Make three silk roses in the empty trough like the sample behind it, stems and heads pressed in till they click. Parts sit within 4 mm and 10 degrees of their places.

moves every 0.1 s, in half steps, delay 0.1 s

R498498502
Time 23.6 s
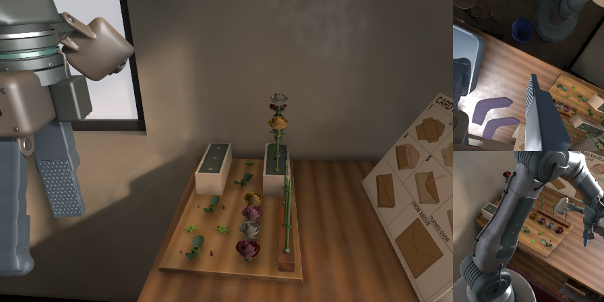C524 R456549323500600499497501600090e401412350

B499504500
B498516500
B496531500
B494543501
B492552501
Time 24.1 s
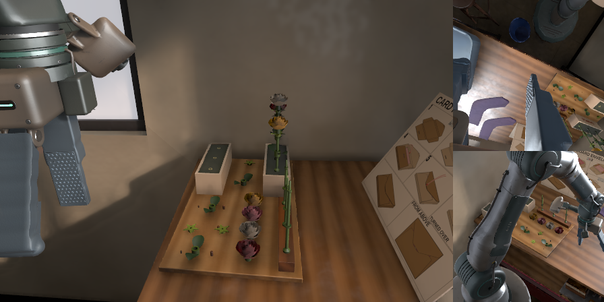C524 R455549331500600500497500600090e400412356

B491557501
B492557501
B493551501
B494541501
B496529500
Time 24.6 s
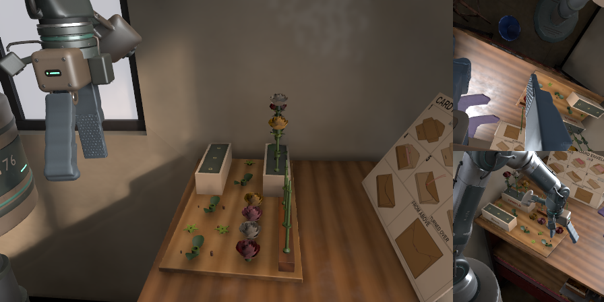C524 R450549361500600499497501600090e395412385

B498514500
hold
hold
hold
hold
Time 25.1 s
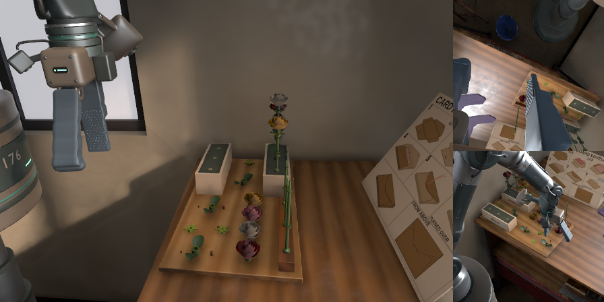C524 R449549365500600500497500600090e394412392

hold
hold
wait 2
E510507
E532521
E562541
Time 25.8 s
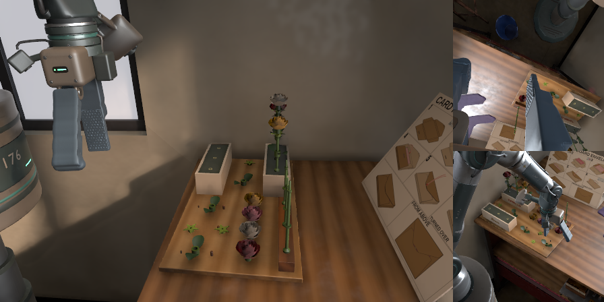C524 R449549366500600500497500600090e393412392

E593561
E620580
E642594
E656603
E661607
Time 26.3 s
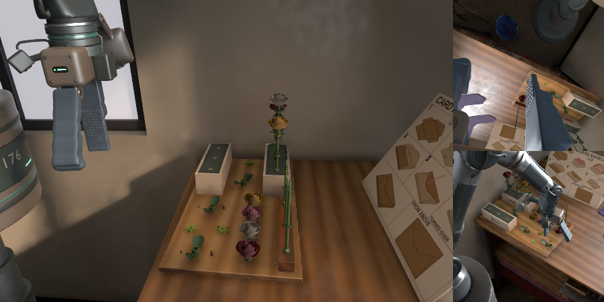C524 R449549366500600500497500600090e393412393

E657604
E645596
E625582
E597565
E565543
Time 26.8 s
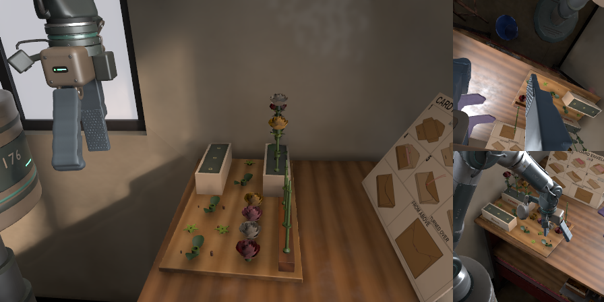C524 R449549366500600500496500600090e393412393

hold
hold
hold
hold
hold
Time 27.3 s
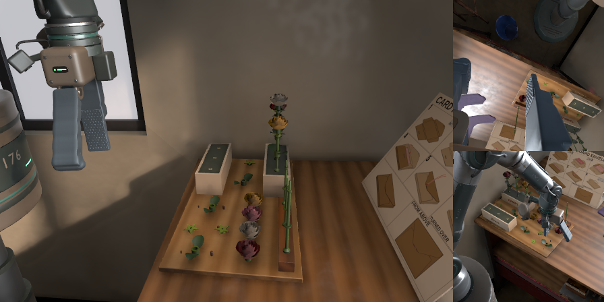C524 R449549366500600500497500600090e393412393

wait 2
R514496509500496500460
R531498517500490500460
R557504527500480500460
R578508532498470498460
R594514539498458498462
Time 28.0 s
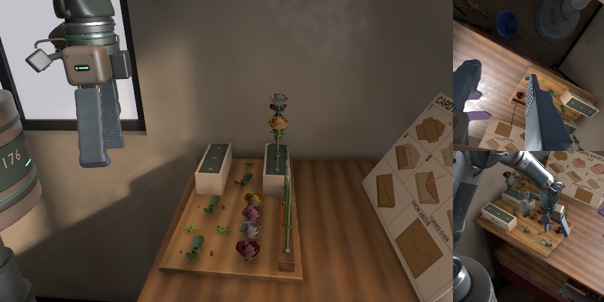C524 R456549369500600500489500599066e398414394

R602518543498448498500
R602522544498442499500
R602522542499440497500
R602524543499438497500
R601526543499438497500
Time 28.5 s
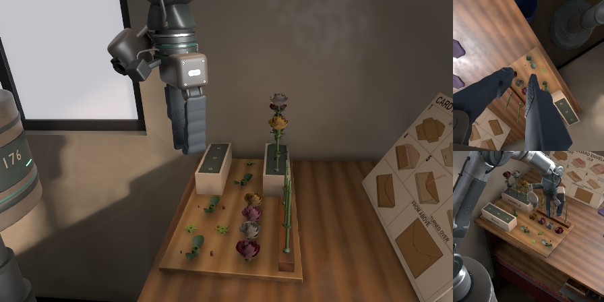C524 R484555379500600498444502583028e415427398

R600530542500438497500
R601532543500438494500
R601538542499442496500
R597544538500448496500
R583552532500458496500
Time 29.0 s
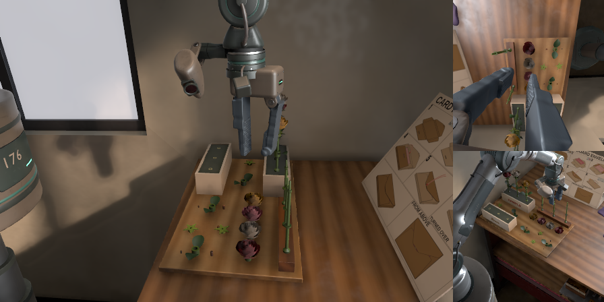C524 R512564391502600498408503539028e432447403

R564554526501468496500
R535548515501480498500
R511538506
R498518500
R496504501500500498500
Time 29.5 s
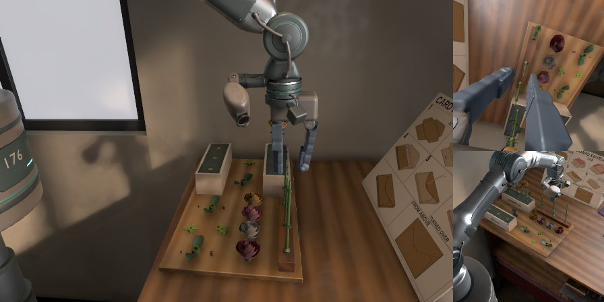C524 R527577396503600500401503514028e441467406

hold
R498498500
hold
hold
R496494501
hold
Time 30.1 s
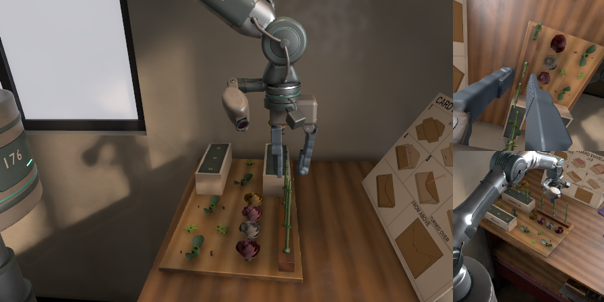C524 R526578396503600500401504514028e441467405

R496494501
hold
hold
hold
R496510501
R496526499498502500500
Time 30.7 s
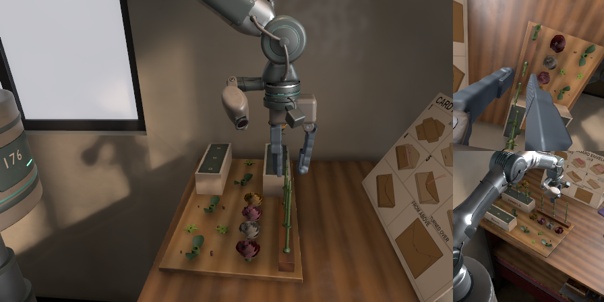C524 R526578396504600500401504514028e441467405

R498544498
R498556500
R496558501
R498552500
R502536500
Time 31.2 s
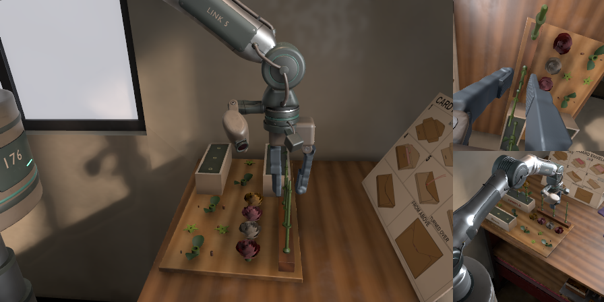C524 R526590396503600499401503515028e443475405

R504524499
R506514499
R506510501
R502504502
hold
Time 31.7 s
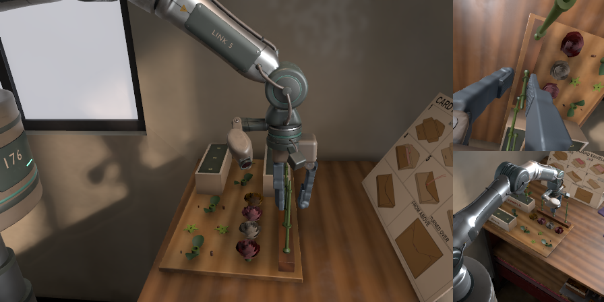C524 R528598396503600499401503515028e445483405

hold
hold
R498498500500500498472
hold
R496496501500500500500
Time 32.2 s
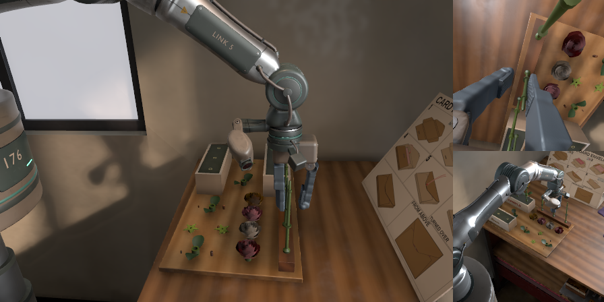C524 R528598396504600499401504515028e445483405

hold
hold
hold
hold
hold
R496488501
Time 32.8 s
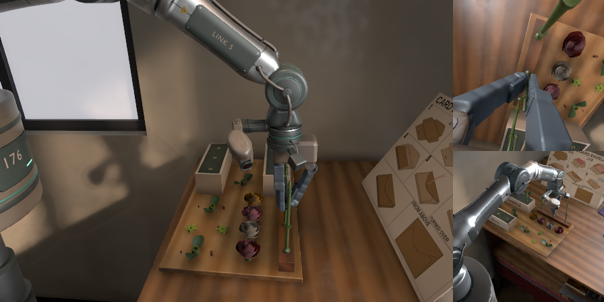C524 R528598396504600499401504515004e445483405

R496476501
R496460501
R495450505
R482438522
R466434542
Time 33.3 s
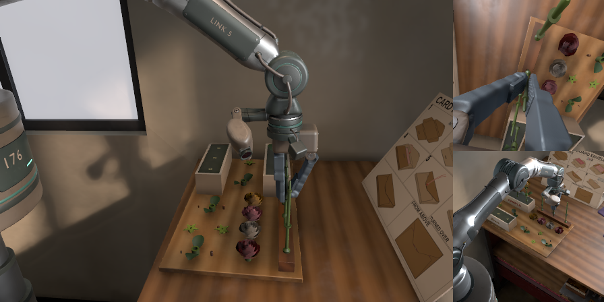C524 R528591396504600499401504515004e444477405

R451442561
R443458571
R441470576
R441474576
R439480578
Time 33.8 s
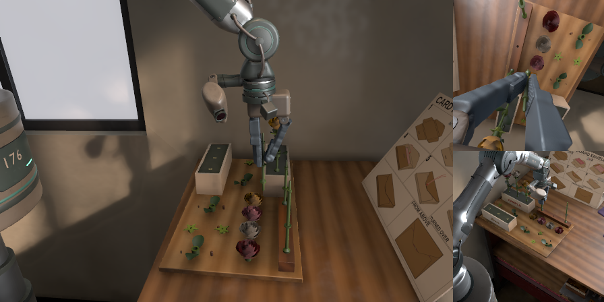C524 R516578412504600499401505515004e437456414

R437484579
R437488579
R437490579
R437496579
R438500576
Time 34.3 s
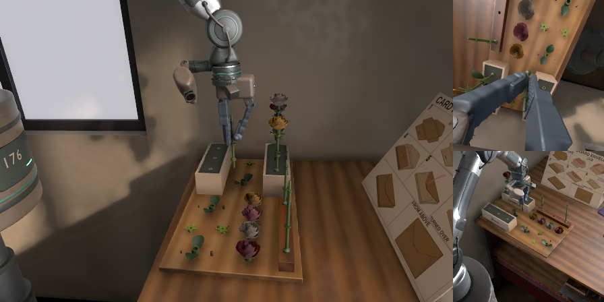C524 R500575433504600499401504515004e430443426

R445510567500500502500
R454518555
R474526530
R489526508
R498516498
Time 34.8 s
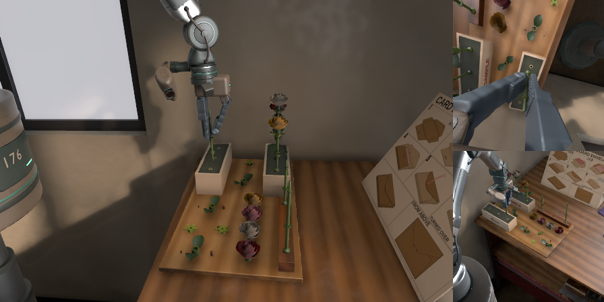C524 R487579450504600498401504515004e426441436

hold
hold
hold
R495482493
R490472490
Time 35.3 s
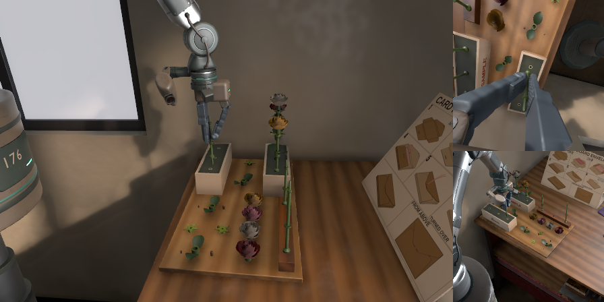C524 R487581450503600499401504515004e427442436

R488488490
R491516494
R497520496
hold
hold
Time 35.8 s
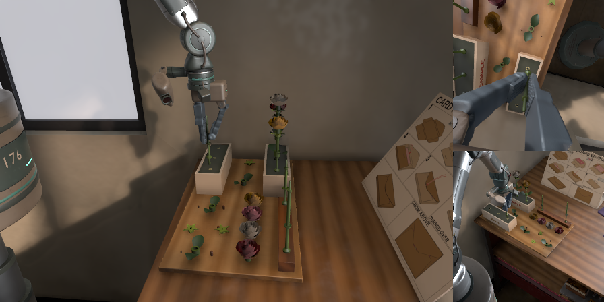C524 R486581448503600499401503515004e427442435

hold
hold
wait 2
R500498498
hold
hold
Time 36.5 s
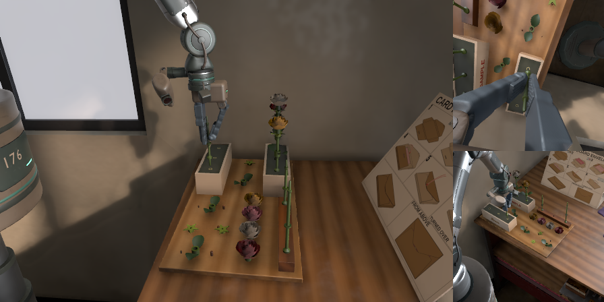C524 R486581448503600499401504515004e427442435

hold
R498502498
R498508498
R498510498
R498510498
R498508498
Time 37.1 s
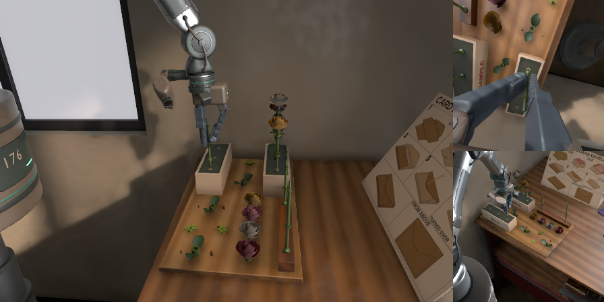C524 R486583448503600499401504515004e428443435

R498508498
R498504498
hold
hold
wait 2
R498508498
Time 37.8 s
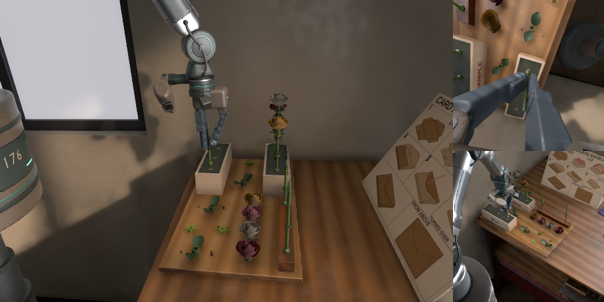C524 R486585448503600499401504515004e428444436

R498518498
R500522498
R500520498
R498518498
R498518498
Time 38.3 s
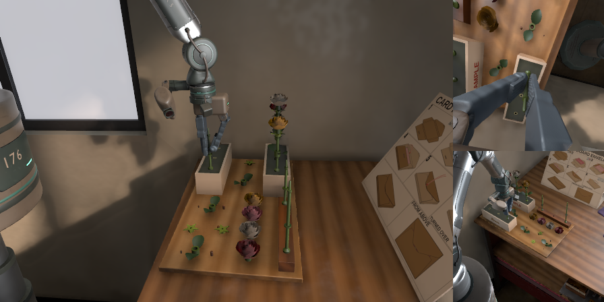C524 R486589448503600499401503515004e430447436

hold
hold
hold
R498510498
R498502498
R498498498
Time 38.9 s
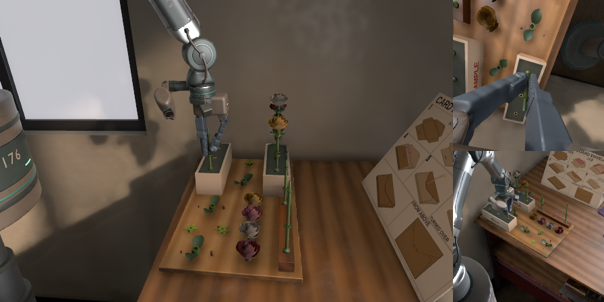C524 R486589448503600499401503515004e431448436

R498496498
R498494498
hold
hold
R498494498500500500520
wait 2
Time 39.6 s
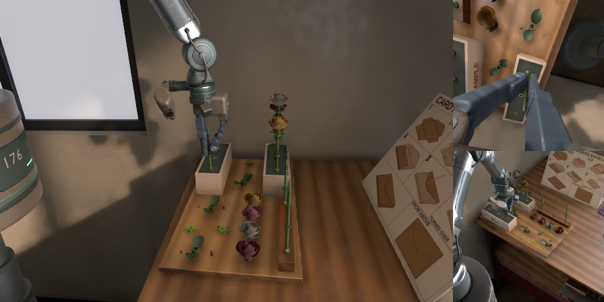C524 R486589448503600499401503515004e430447436

hold
hold
R500498498
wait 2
R492494500
R486490501
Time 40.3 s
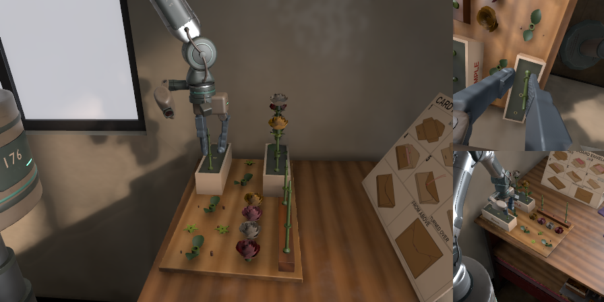C524 R486589448503600499401503515026e430447436

R486482501
R492474500
R496458499
R498444498
R498430498
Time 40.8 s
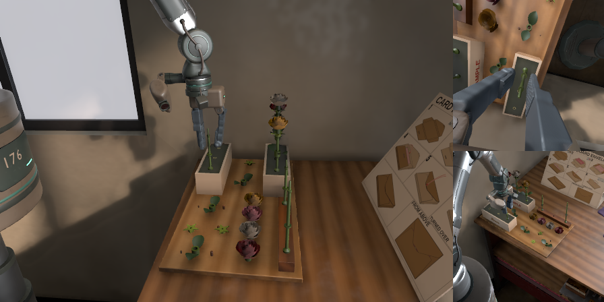C524 R484583448503600499401504515026e427442436

R502426500500502500509
R528444507500512500500
R556472515500524500500
R564510519500530502500
R558536518501534502500
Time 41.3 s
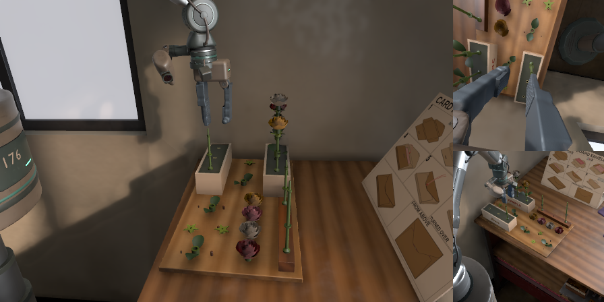C524 R490569450504600499403504524035e423436435

R545550514502536499500
R534554509502536499500
R526558507502536499500
R522562506502536499500
R518566505502534499500
